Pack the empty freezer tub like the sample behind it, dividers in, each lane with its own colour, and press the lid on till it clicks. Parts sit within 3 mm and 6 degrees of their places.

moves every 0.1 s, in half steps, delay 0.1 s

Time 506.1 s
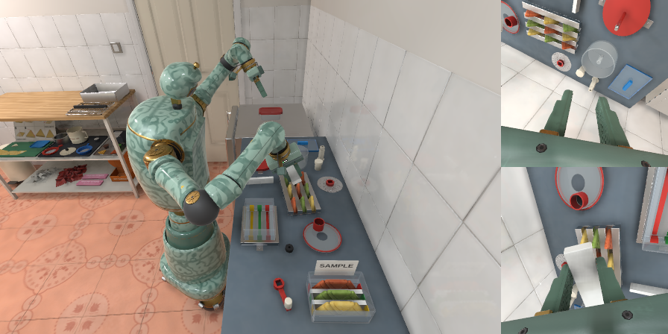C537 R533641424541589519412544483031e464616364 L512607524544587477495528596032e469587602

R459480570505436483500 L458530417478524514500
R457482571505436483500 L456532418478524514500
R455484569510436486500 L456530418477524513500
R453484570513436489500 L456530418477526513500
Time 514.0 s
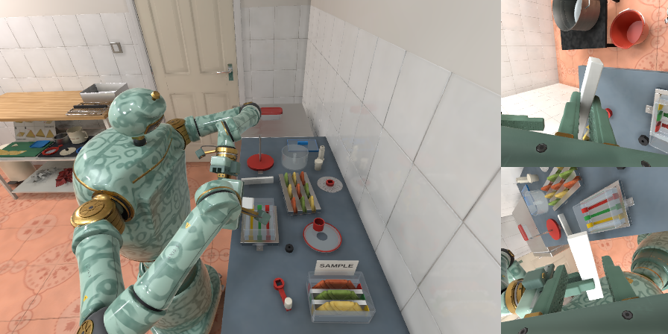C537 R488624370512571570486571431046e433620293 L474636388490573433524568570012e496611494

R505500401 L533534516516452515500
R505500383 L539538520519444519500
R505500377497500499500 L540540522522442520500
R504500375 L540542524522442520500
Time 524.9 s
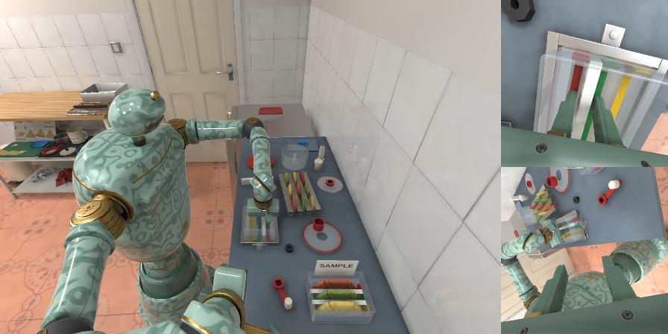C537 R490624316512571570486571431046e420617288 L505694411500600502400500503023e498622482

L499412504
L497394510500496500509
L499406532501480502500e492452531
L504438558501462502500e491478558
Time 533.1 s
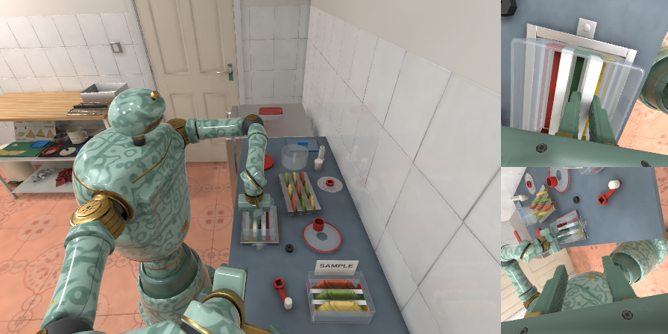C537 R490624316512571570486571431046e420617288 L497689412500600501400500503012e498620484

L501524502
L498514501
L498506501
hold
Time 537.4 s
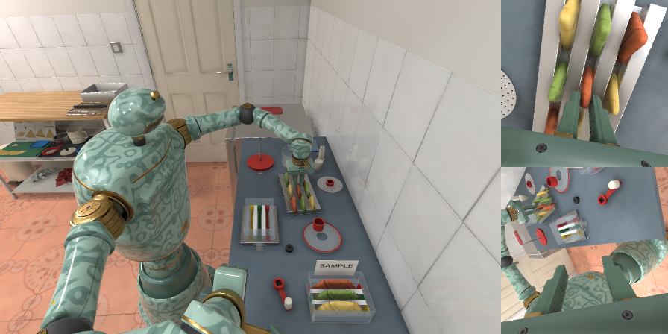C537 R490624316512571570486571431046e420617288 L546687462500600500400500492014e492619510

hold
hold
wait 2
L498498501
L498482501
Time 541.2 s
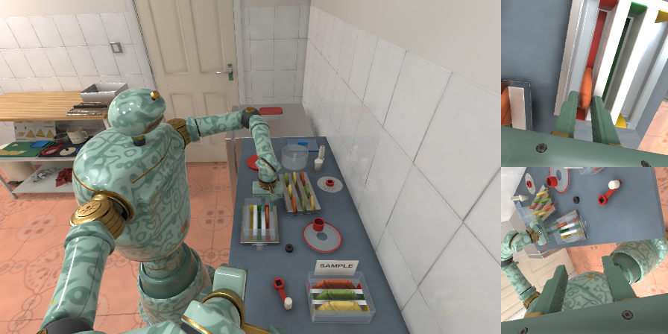C537 R490624316512571570486571431046e420617288 L510687427499600499400499504019e496619498

hold
hold
hold
L498496501
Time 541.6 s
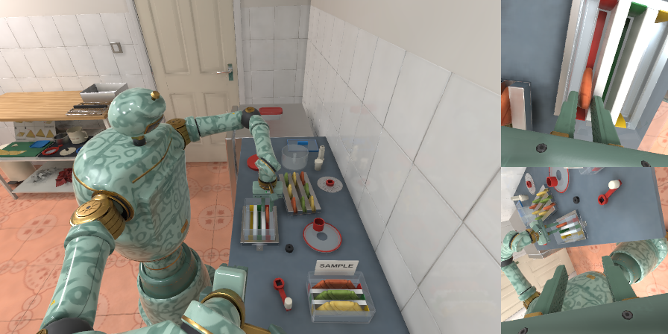C537 R490624316512571570486571431046e420617288 L510687427499600499400499504019e496619498

L498478501
L498452501
L501416502
L508394510500500500506
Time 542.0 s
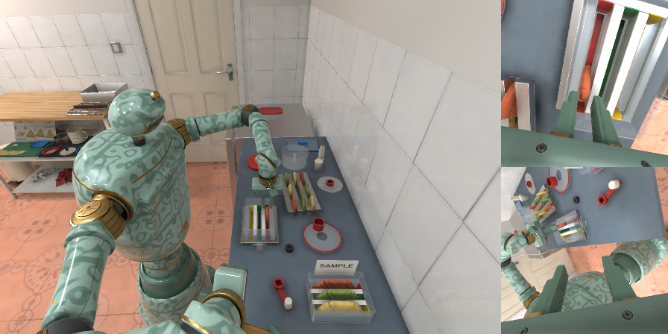C537 R490624316512571570486571431046e420617288 L510680427499600499400499504019e496616499

L529412540500498500500
L554448574500496500500
L575486596500494500500
L581510603502494499500
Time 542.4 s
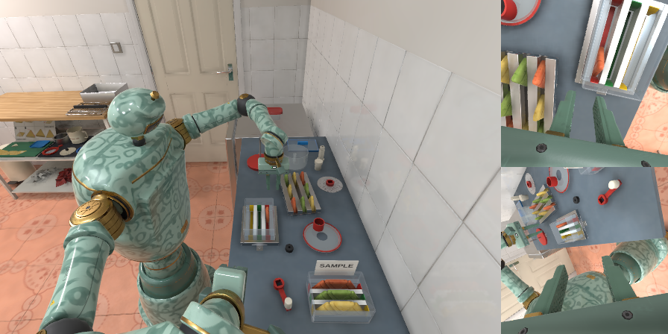C537 R490624316512571570486571431046e420617288 L518664438499600498400499502025e492606505

L583524606502494499500
L583524606501494497500
L583524606
L582524605502496499500
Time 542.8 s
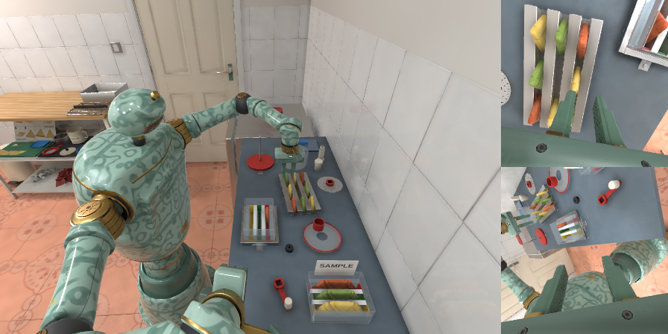C537 R490624316512571570486571431046e420617288 L536669460499600499400499497025e489609515

L578524600502494499500
L571522591501494497500
L554516568501496497500
L534510543
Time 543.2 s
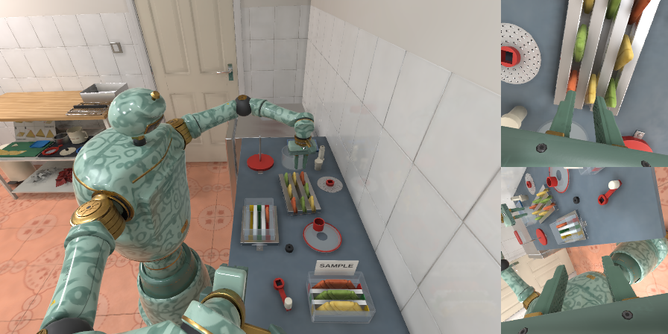C537 R490624316512571570486571431046e420617288 L551673480499600499400499494025e488612517

L516504520
hold
hold
hold
hold
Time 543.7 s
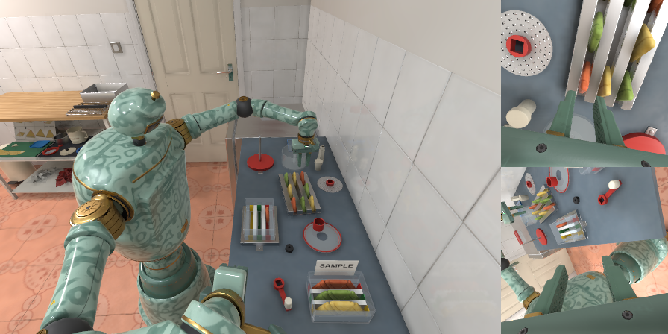C537 R490624316512571570486571431046e420617288 L554674484500600500400500494025e489613516

hold
L499500498
hold
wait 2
L498512501
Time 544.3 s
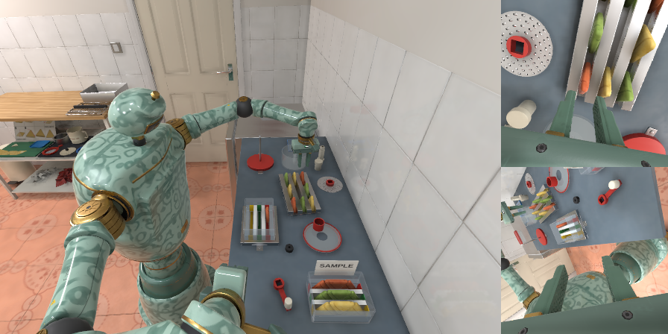C537 R490624316512571570486571431046e420617288 L554675483500600500400500494025e489613516

L498528501502498499500
L499544503
L501552502
L500542500
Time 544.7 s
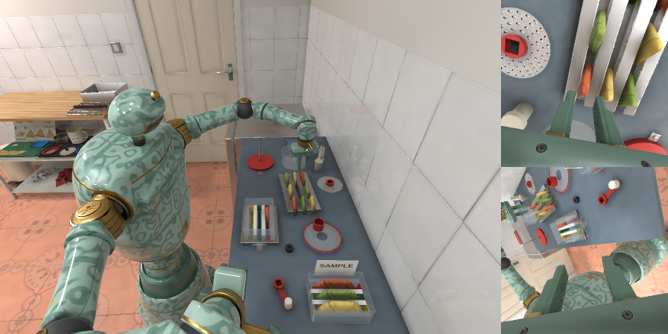C537 R490624316512571570486571431046e420617288 L554681483500600501400500493025e490617516

L500528500500500500486
L498514501
hold
hold
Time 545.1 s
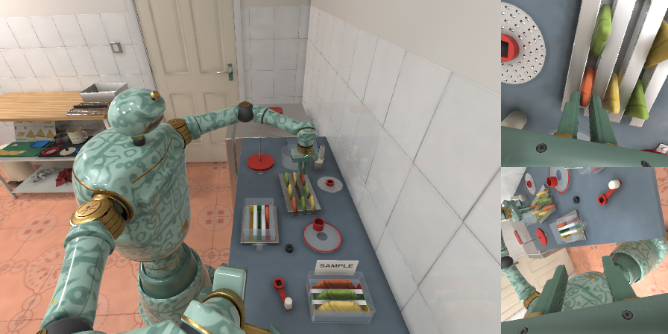C537 R489623316512571570486571431046e420616288 L554686483500600500400500493014e490619515

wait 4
L498500501
L498482501
L498454501
L497412499
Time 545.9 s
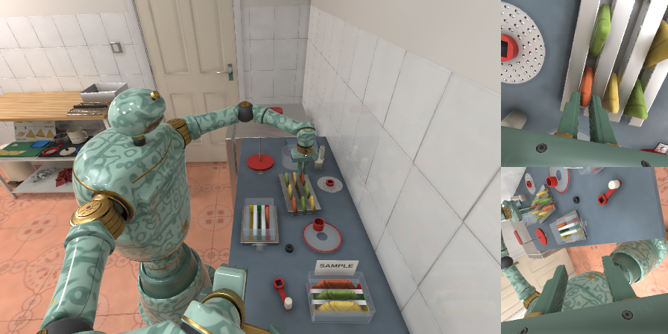C537 R490624316512571570486571431046e420617288 L554684483500600500400500493014e489617516

L492388490
L474396456500502500500
L453426421500504500500
L438458397500504500500
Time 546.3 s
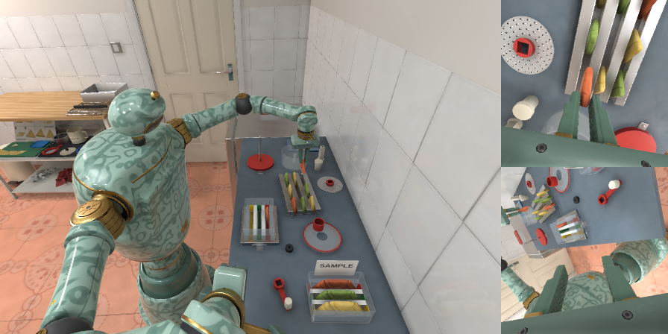C537 R490624316512571570486571431046e420617288 L551664477501600500400501494014e488606515

L429480385499504503500
L425494380499504503500
L427500379500504500500
L427504379500506500500
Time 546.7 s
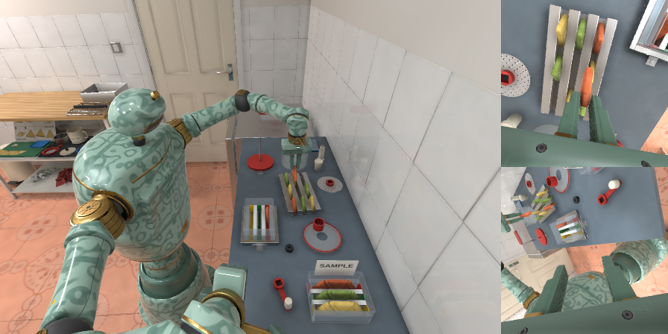C537 R490624316512571570486571431046e420617288 L539660457500600500400500496014e489604511

L427508379
L427514379499504503500
L428518381498504501500
L432518386498506501500
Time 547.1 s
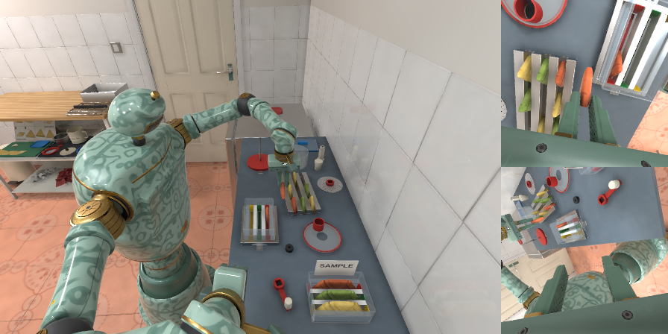C537 R490624316512571570486571431046e420617288 L524661432500600501400500499014e494604498

L438518397
L453516423498504501500
L470512451
L486504478
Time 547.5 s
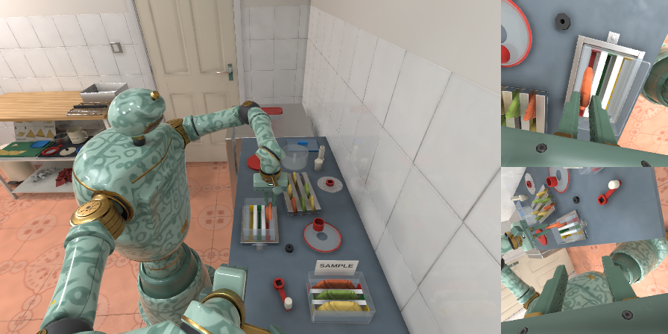C537 R490624316512571570486571431046e420617288 L511665411500600501400500503014e496606482

hold
hold
hold
hold
hold
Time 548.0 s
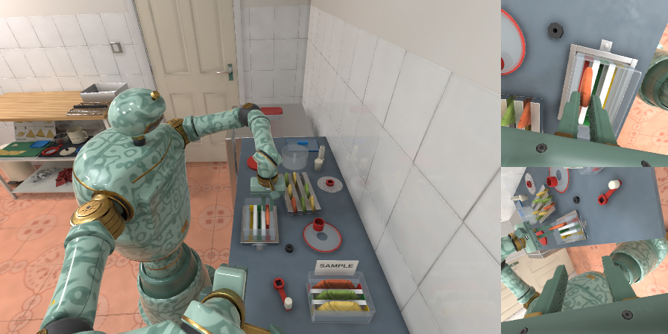C537 R490624316512571570486571431046e420617288 L509666408500600500400500503014e496606480

L501500502
hold
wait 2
L496512501
L496528501
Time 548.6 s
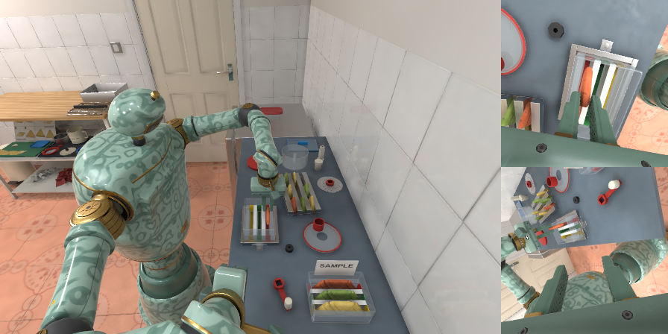C537 R490624316512571570486571431046e420617288 L509667408500600500400500503014e496607480

L496544501
L498554501
L500556500
L498554501
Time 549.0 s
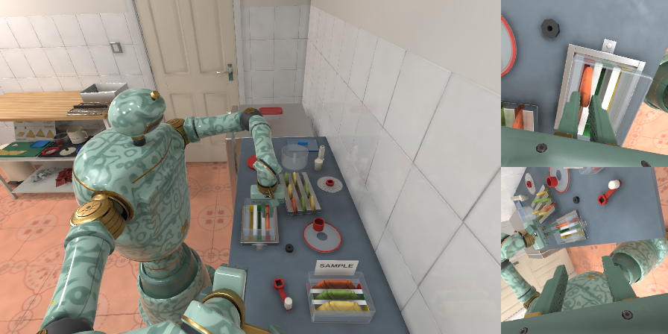C537 R490624316512571570486571431046e420617288 L509677408500600500400500503014e498613480

L498548501
L498542501
L500526500
L500514500500500500505
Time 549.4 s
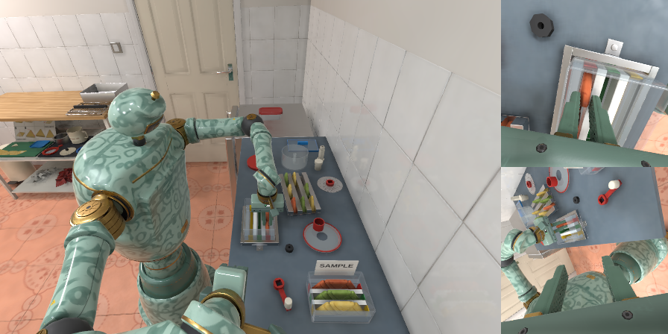C537 R490624316512571570486571431046e420617288 L509686408500600500400500503014e498618479

hold
hold
hold
hold
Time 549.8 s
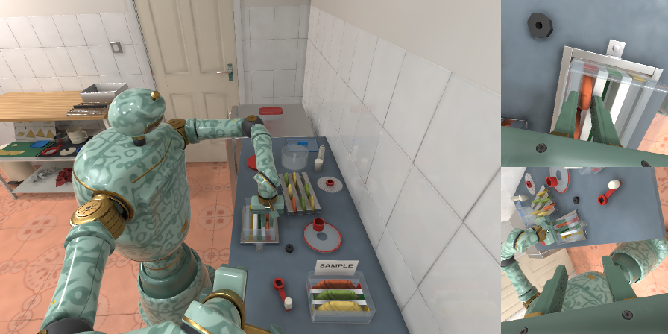C537 R490624316512571570486571431046e420617288 L509687408500600500400500503018e498619479

hold
hold
L500480500
L498456501
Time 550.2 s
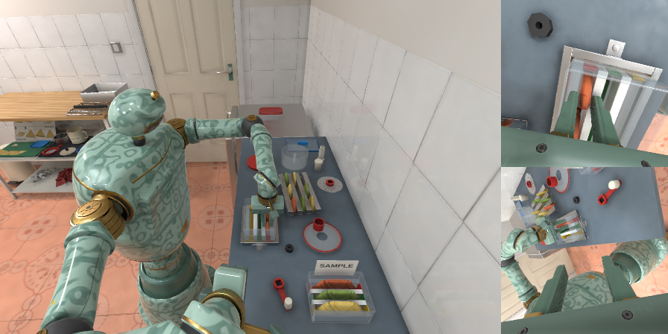C537 R490624316512571570486571431046e420617288 L509687408500600500400500503019e498619479

L498426501
L502408506497500499506
L520412527487498500500
L542436551477496500500
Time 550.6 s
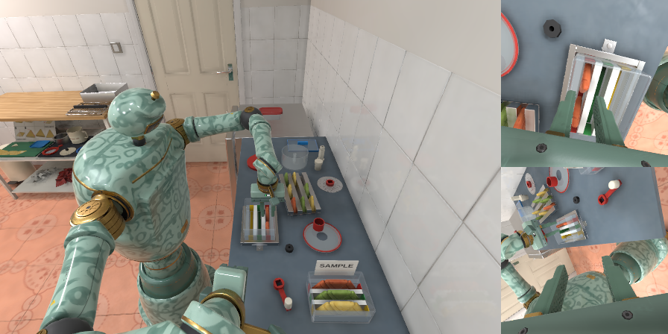C537 R490624316512571570486571431046e420617288 L510671409501600498400501503025e497611481

L560478572470494500500e490530610
L567514580466494499500
L572532583463494498500
L572532583461492499500
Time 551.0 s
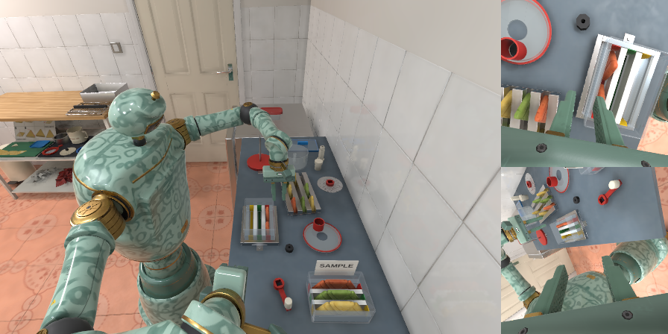C537 R490624316512571570486571431046e420617288 L522668423501597476400501499025e495615501

L567528580466492499500
L559524570470494498500
L543518550478496497500
L526512531487498498500
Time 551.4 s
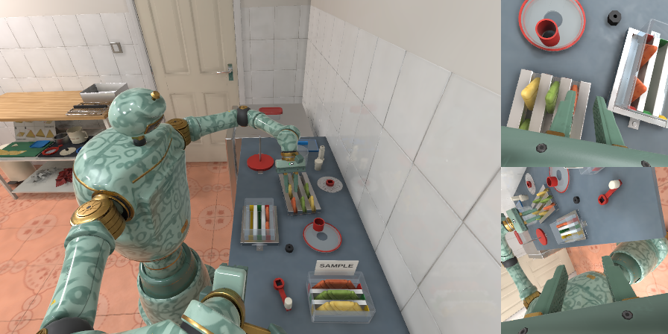C537 R490624316512571570486571431046e420617288 L536674439503588453400501494025e488626519

L512504515494498500500
hold
hold
hold
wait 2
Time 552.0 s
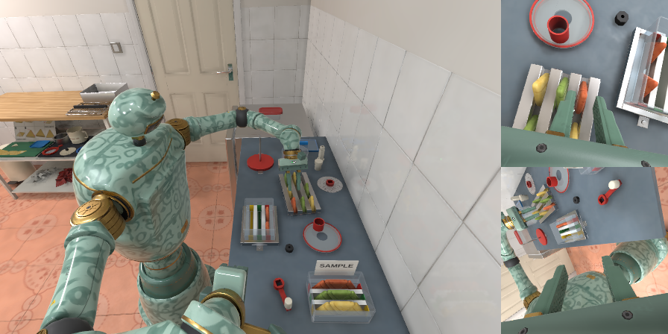C537 R490624316512571570486571431046e420617288 L538675442504586450400500493025e486628523

L497498499
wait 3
L499516496
L498534494500502500500
L499550496
